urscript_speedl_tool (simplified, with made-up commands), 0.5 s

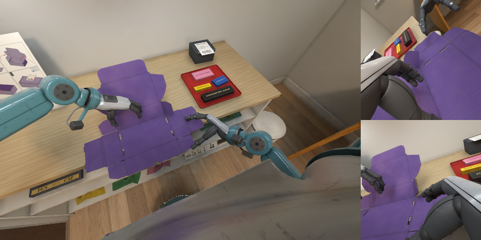R 39 464 243, -87 47 -13, -15 0 99, 96, tips 15 -12 123, 21 106 124, 4 107 125. L -202 452 288, 0 100 0, -88 0 -47, 73, tips 15 -4 125, 21 -92 126, 4 -93 126. Base. Camera 528, 0 85 53, 100 0 0

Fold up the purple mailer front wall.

right: speedl(in_tool([0.000, 0.000, 0.000, 0.00, 0.00, 0.00]), a=5)
right: rq_move(0)
right: set_thumb([0.000, 0.000, 0.000])
right: set_index([0.000, 0.000, 0.000])
right: set_middle([0.000, 0.000, 0.000])
left: speedl(in_tool([0.000, 0.000, 0.000, 0.00, 0.00, 0.00]), a=5)
left: rq_move(47)
left: set_thumb([0.000, 0.000, 0.000])
left: set_index([0.000, 0.000, 0.000])
left: set_middle([0.000, 0.000, 0.000])
set_base([-0.150, -0.036, 0.022])
